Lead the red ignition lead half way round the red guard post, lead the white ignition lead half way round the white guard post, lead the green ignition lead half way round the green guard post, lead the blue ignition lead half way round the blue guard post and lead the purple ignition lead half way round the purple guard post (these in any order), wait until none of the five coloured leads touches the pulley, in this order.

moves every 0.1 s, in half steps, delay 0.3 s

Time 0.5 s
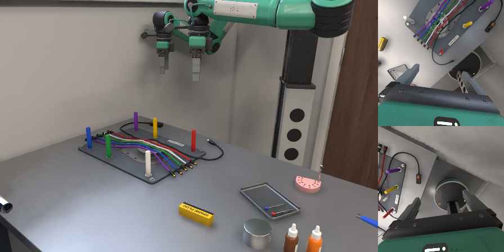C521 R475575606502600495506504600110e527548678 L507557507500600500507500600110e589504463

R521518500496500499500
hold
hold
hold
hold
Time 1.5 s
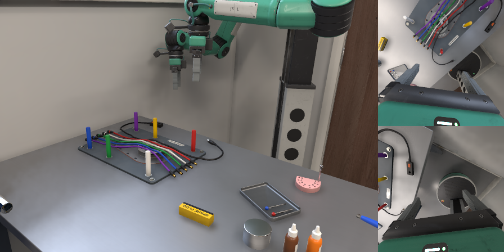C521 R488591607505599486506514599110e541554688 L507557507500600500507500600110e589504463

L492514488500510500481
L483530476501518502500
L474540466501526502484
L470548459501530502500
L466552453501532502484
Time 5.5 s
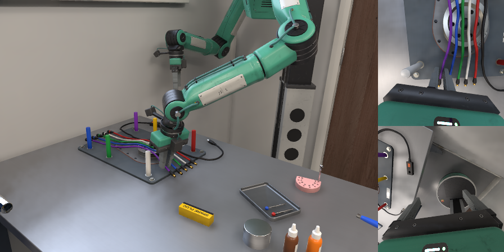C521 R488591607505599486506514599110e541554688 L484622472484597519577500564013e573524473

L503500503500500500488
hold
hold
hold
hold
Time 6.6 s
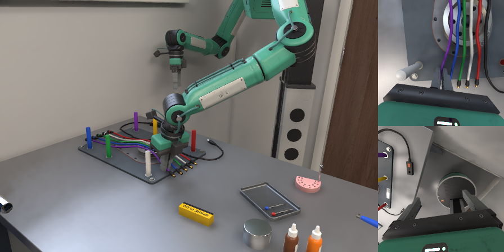C521 R488591607505599486507514599110e541554688 L484622472484597519576500565005e573523472

L494440508499498496500
L489430512498498494500
L485416515498496494500
L484402517498496494500
L483398519498496492500
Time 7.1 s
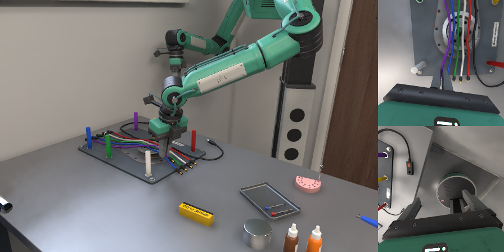C521 R488591607505599486506514599110e541554688 L482610473486597518575499566005e575516468

L479394521498496492500
L475396524497496490500
L472396525497496490500
L470398527497496490500
L470398527495496489500
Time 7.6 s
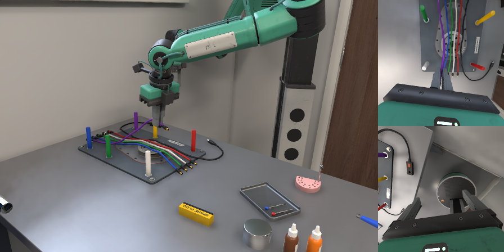C521 R488591607505599486506514599110e541554688 L477585477491598515572496569005e571503461

L471398529495496489500
L477398527495496489500
L483400528495496491500
L500406529495494491500
L516410533495494491500
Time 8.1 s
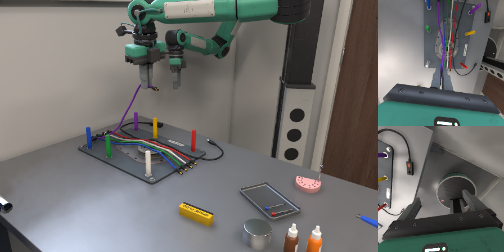C521 R488591607505599486506514599110e541554688 L468558484500599511569492572005e559496459

L526420534495494491500e484472494
L533436536498494492500e492450488
L546446537498494494500e509432481
L559454539498494494500e520436482
L577460543500494494500e531420483
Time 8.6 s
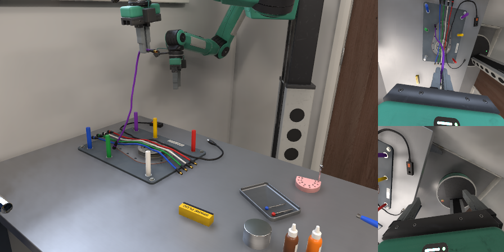C521 R488591607505599486507514599110e541554688 L468534492508600506564490576005e552491459

L589468543500492492500
L598486545504492491500e538334495
L601500548507494488500e533342507
L597504548507494490500
L590506545507494490500
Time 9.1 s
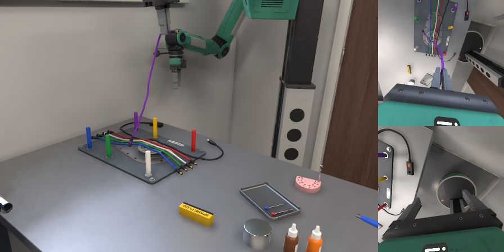C521 R488591607505599486506514599110e541554688 L485523502513599504559489580005e559467453

L574506535506494492500
L564506528504496493500
L558508527506498490500
L553508527507498490500
L541506522506498490500
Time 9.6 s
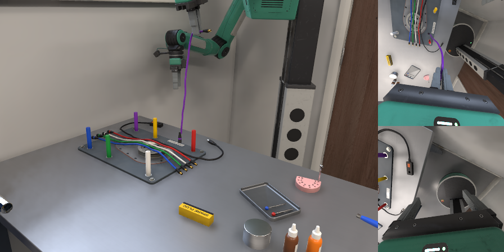C521 R488591607505599486507514599110e541555688 L508524513522597510553480582005e566437456

L532504516504498493500
L517502510
hold
hold
hold
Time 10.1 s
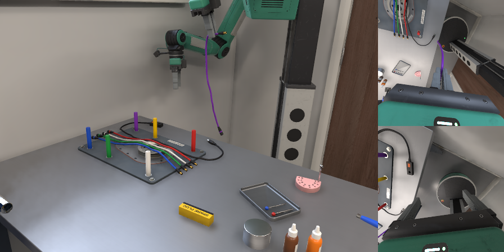C521 R488591607505599486506514599110e541555688 L520526519529594515549472582005e568433458

hold
hold
L503500503
hold
hold
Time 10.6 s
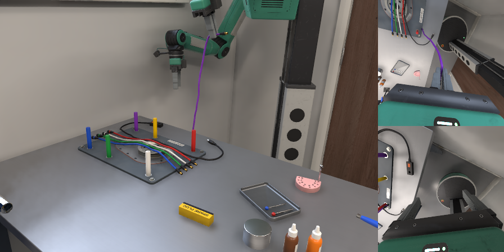C521 R488591607505599486507514599110e541555688 L521526519530594515549471582005e569432458

hold
hold
L492508508499500502500
L480520516497500505500
L462538527496502507500
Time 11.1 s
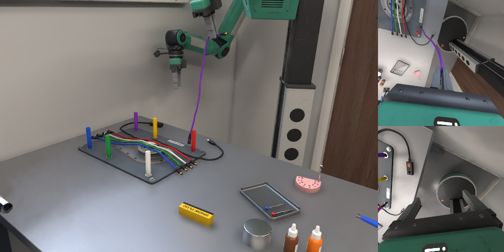C521 R488591607505599486507514599110e541555688 L521526519530594515549471582005e568433458

L450552535495502512500
L442560539494500514500
L441560540492502515500e460706511
L440562544492502515500e455686531
L433566548490502515500e445660547
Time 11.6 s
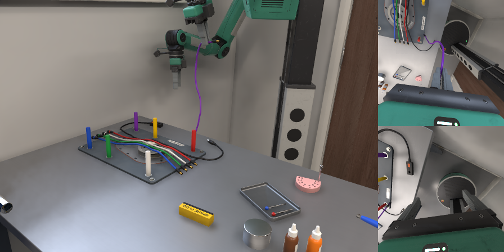C521 R488591607505599486507514599110e541555688 L511536525524596512551477583005e559465453

L429570551490502515500
L427570550492502515500
L426572548493500512500
L430570545496496509500
L430570545498494507500
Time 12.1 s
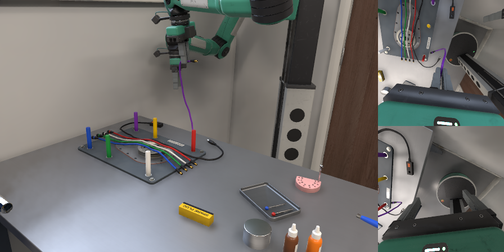C521 R488591607505599486507514599110e541555688 L493554537512599505554490583005e546506466

L428570547498494507500
L428570547496494507500
L428570545498494507500
L427570543498492507500
L426568540498488507500
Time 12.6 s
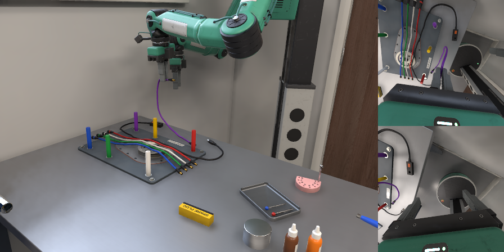C521 R488591607505599486507514599110e541555688 L475572548506600502552495585005e536522479

L425564536497484505500
L422558526499476504500
L426552510499470504500e471526566
L438538486499468504500
L454528461499466502500
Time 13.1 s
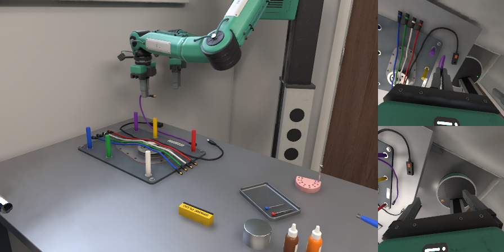C521 R488591607505599486507514599110e541555688 L455591559502600500543499590005e525533498

L470520438499466502500
L493524431499470502500
L518534437499474502500
L536542452500480500500
L551544473
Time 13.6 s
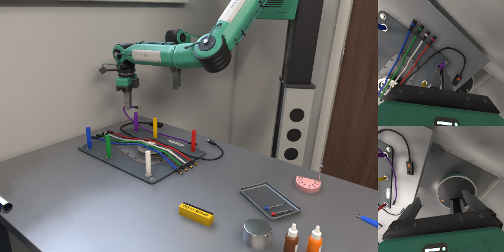C521 R488591607505599486507514599110e541555688 L440602551501600500512500599005e522537506

L564542492500500500500
L577540509500510500500
L579532515500518500500
L582528516500524500500
L577522514500528500500
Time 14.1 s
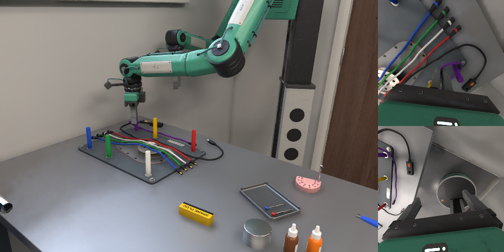C521 R488591607505599486507514599110e541555688 L451613543500600500501500600005e532539500

L574518512500532500500
L563514511500530500500
L546508508499522498500
L527504507499512498500
L511502503500504500500
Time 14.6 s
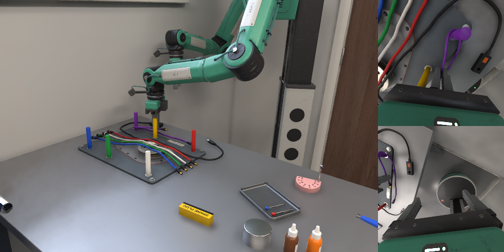C521 R488591607505599486506514599110e541555688 L471620546500600500524500597005e544540494

hold
hold
hold
hold
L502496501500500500510
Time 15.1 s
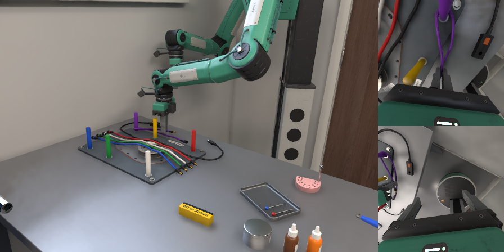C521 R488591607505599486506514599110e541555688 L477622547500600500534500594005e547539492

L502496501500500500508
hold
hold
hold
L501484502
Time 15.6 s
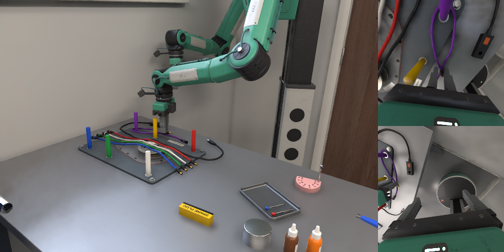C521 R488591607505599486506514599110e541555688 L477622547500600500534500594013e547539492

L501466502
L500436500
L502414499
L505402495500502500500
L511408487
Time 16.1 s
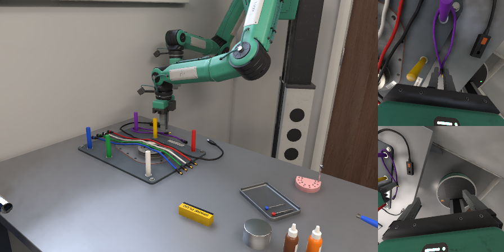C521 R488591607505599486507514599110e541555688 L477619547500600500534500594013e547538491

L518432462500504500500
L528460436500506500500
L534484415500508500500
L539496402500510500500e539422433
L540502399500510500500
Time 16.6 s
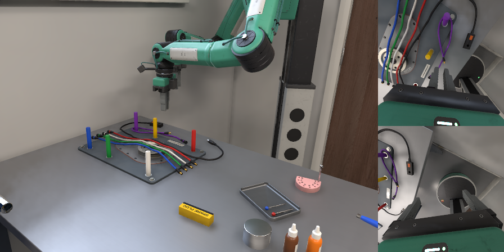C521 R488591607505599486506514599110e541555688 L479597543500600500536500593013e547529481

L542504397500510500500
L542504399500510500500
L542502397500510500500
L539508404500508500500
L534516415498508501500
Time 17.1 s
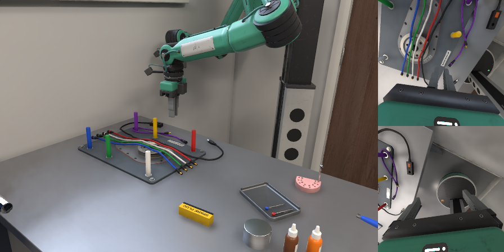C521 R488591607505599486507514599110e541555688 L489596517500600501544500590013e558508464

L524534439498506501500
L516552462500504500500
L508552485
L503538497
L502518501
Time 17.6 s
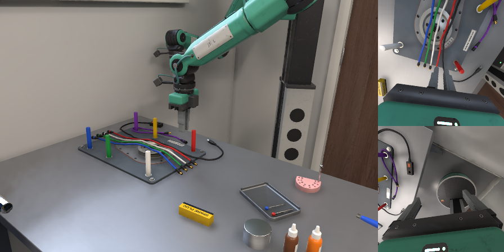C521 R488591607505599486507514599110e541555688 L498600493500600500551500586013e563490456

hold
hold
hold
L502504501504500507500
L500510500509500516500
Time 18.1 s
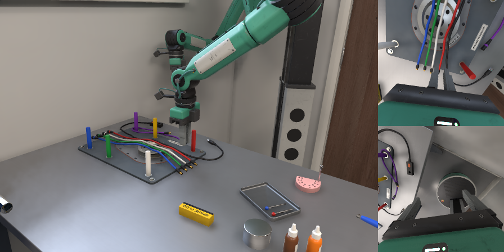C521 R488591607505599486506514599110e541555688 L498609491500600501551500586013e564496458

L500518500513500523500
L502524499516498527500
L502538501512498521500
L501546502508500514500
L501544502
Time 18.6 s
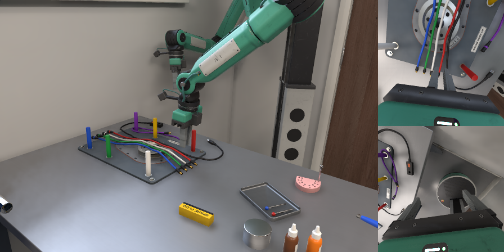C521 R488591607505599486507514599110e541555688 L498612491490599506551500586013e566494458

L502534501
L501518502
hold
hold
L502500501500500500487
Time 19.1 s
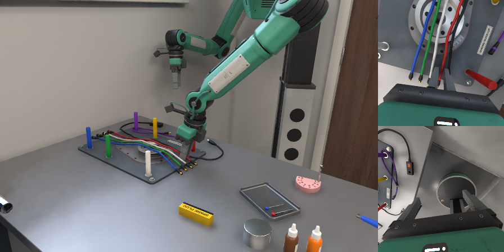C521 R488591607505599486507514599110e541555688 L498623491479597513551499586013e569501460

hold
hold
hold
hold
hold
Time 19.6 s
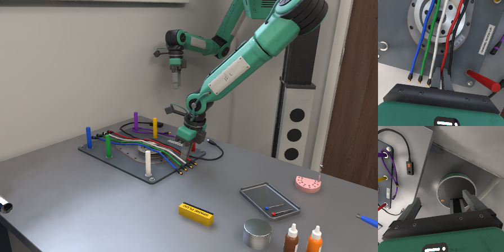C521 R488591607505599486507514599110e541555688 L498623490479597513551500586006e569502460

L501490504
L501478504
L499460502
L501448504499502498500
L503442503499502496500
L504440501498502494500
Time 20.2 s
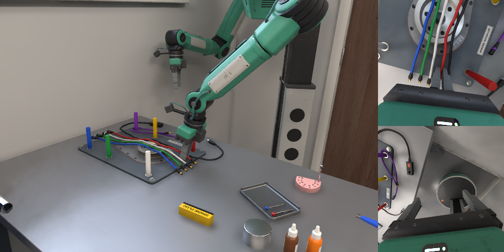C521 R488591607505599486507514599110e541555688 L498621491479597513551500586005e569500459

L506430498500502492500
L506414498499504490500
L508402498499504490500
L508394498499504488500
L510392497500504485500
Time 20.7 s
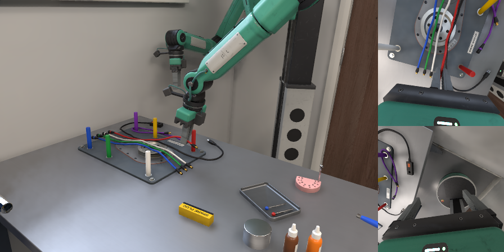C521 R488591607505599486507514599110e541555688 L498604490484598512552498585005e564480454

L513390496500504484500
L515390494499506482500
L516392491498506480500
L518392489500504479500
L520392490500504479500
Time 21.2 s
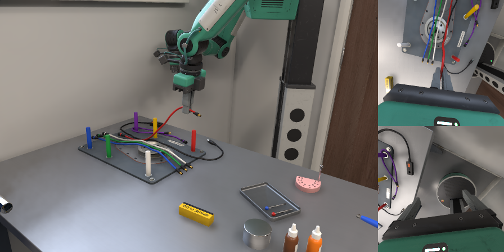C521 R488591607505599486507514599110e541555688 L500578489495599511555493583005e557454454

L524394489500506479500
L534398488501506481500
L542406486500506484500e525426530
L550412484500506484500e528430532
L557426482500506485500e531440531
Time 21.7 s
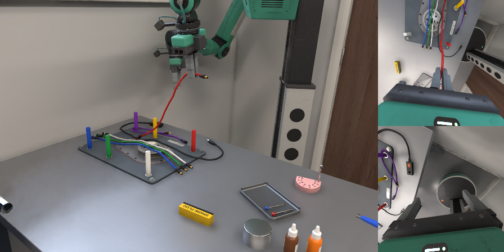C521 R488591607505599486507514599110e541555688 L504550486514598510556483581005e557427461

L563440480501504487500e537450529
L573450477501504489500e542454530
L580456475502504491500e549454532
L590466474500504494500
L595478475500506494500
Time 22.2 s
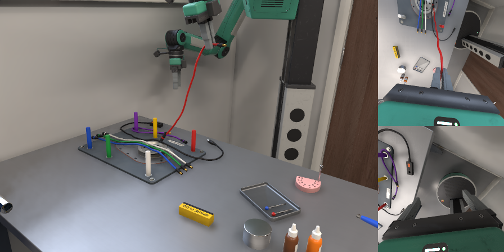C521 R488591607505599486506514599110e541554688 L518529481527596510558476578005e566408470

L601492474
L602504471499504498500e544478525
L596508473500504500500e539482522
L589506475e535486519
L573504479500502500500e529492515
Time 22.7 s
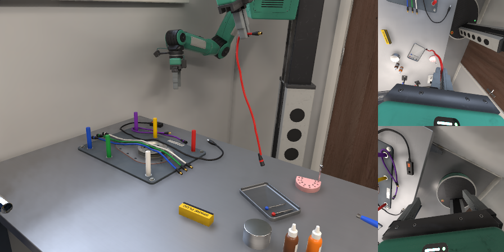C521 R488591607505599486507514599110e541555688 L541522474533594509559471575005e581398478

L560504485e522496511
L553506487500502500500e519498507
L551508488e516500504
L541506491500502500500
L529502494
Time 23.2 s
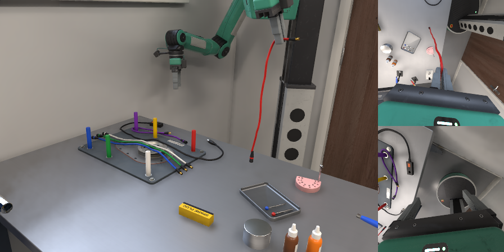C521 R488591607505599486506514599110e541554688 L564524467533594509561471574005e592394484

L518500497
hold
hold
hold
hold
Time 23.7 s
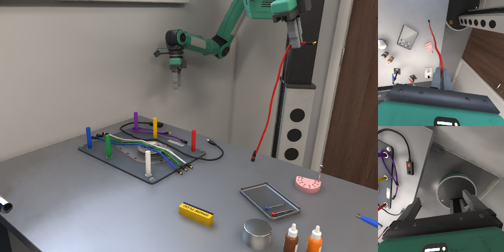C521 R488591607505599486506514599110e541554688 L572526465533594509562471573005e595394485

L493508510501500502500
L481522520499502504500
L464542533499504504500
L451558547500504506500
L442566554500504508500
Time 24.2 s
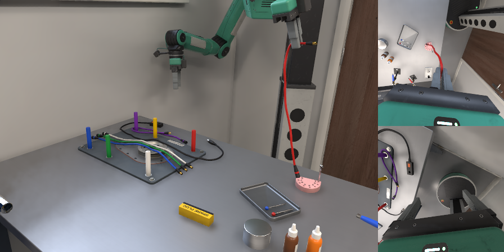C521 R488591607505599486506514599110e541554688 L571526465533594509562471573005e594394484

L437570557499504511500
L437570557499504511500
L440572559499504511500
L439572557499504511500
L437570555499502511500
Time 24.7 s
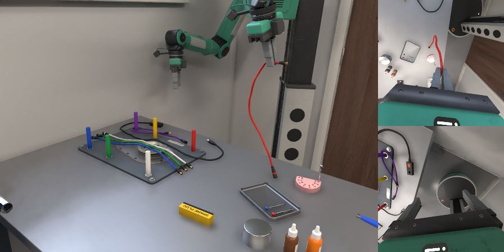C521 R488591607505599486506514599110e541554688 L557542477528596508566475571005e581405472

L437570555497500511500
L437572555497500511500
L437572555497498511500
L435574556497498511500
L436572553497498511500
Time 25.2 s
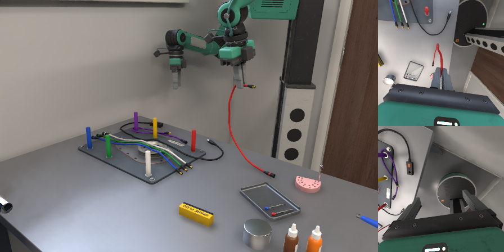C521 R488591607505599486507514599110e541554688 L540562492519598506570482569005e568429459

L436572553495496512500
L436568551495494512500
L434566552496488509500
L434560546498482507500
L433552536498476507500
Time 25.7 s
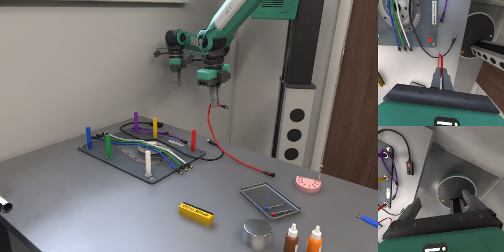C521 R488591607505599486507514599110e541554688 L522583506510599503570491571005e562464453

L438538509497472505500
L443526481497468503500
L458522456499470502500
L477524442500472500500
L499534438498478501500
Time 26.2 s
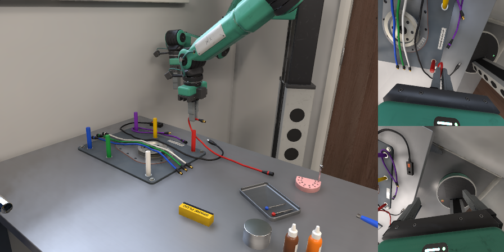C521 R488591607505599486507514599110e541554688 L504598515503600502556497583005e555492458

L517544443499484502500
L540544458499496502500
L560542471498506501500
L574538481498514501500
L578534488501520502500
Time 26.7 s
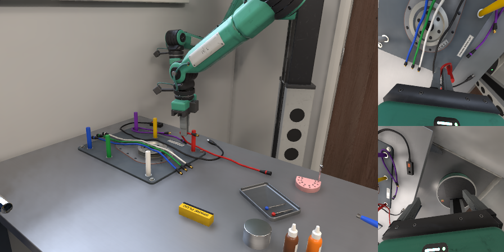C521 R488591607505599486507514599110e541554688 L500609499502600501535498594005e557492458

L578528490501528502500
L572520490501532502500
L568516489498534501500
L559514489498532501500
L548510493500524500500
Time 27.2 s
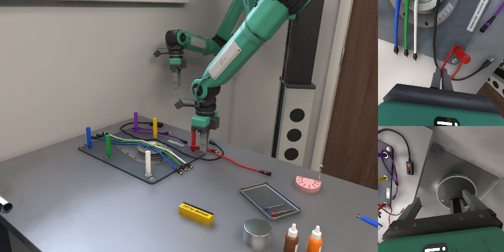C521 R488591607505599486507514599110e541554688 L517618495501600501549499587005e561490457

L530504496500516500500
L516500500
L506500500500502500500
L502498501
hold
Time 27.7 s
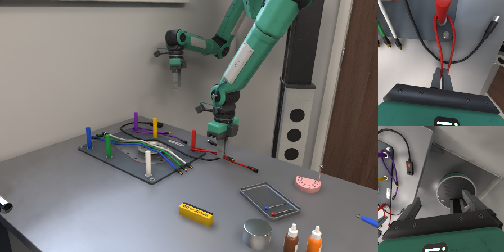C521 R488591607505599486506514599110e541554688 L530621492501600500569499572005e563487456

hold
hold
L501498502500500500510
L501498502500500500508
hold
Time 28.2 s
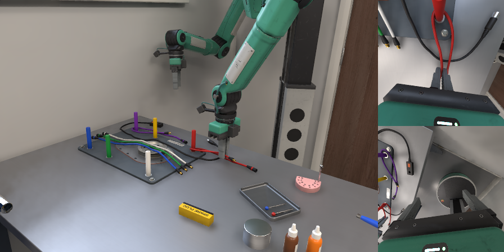C521 R488591607505599486506514599110e541554688 L531621492501600500570499572005e563487456

hold
L502490501
L502474501
L502450501
L502422501
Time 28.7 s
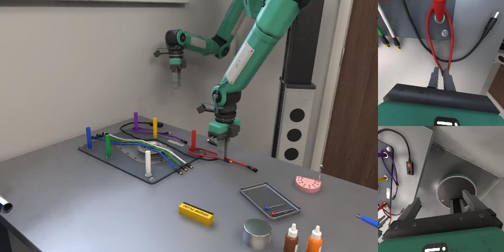C521 R488591607505599486506514599110e541554688 L531621492501600500570499572013e563487456

L498406501
L490404501500498500500
L470422496501494502500
L442450492501490502500
L417478486501486502500
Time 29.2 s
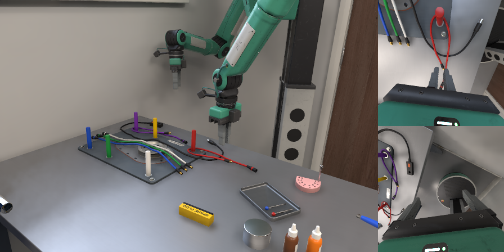C521 R488591607505599486507514599110e541554688 L530604492501600500570499572013e562468453

L400496485503482503500
L398506483503480503500
L402514484501482504500
L422528489501486504500
L450548493501490502500
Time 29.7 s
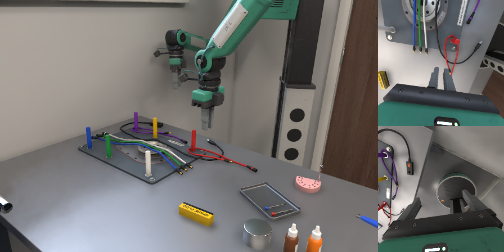C521 R488591607505599486507514599110e541554688 L513595489499600501562500579013e561468453

L477554498
L492546500e491544511
L500528500e491522507
hold
hold
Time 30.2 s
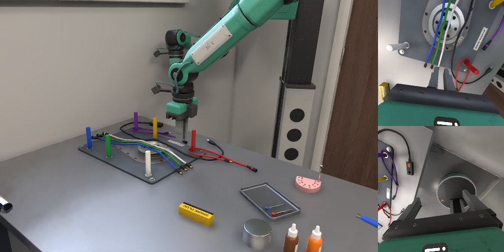C521 R488591607505599486507514599110e541554688 L495606486498600503552499585013e558488456

hold
hold
L502504501504500507500
L502512501508500514500
L504522501512502520500
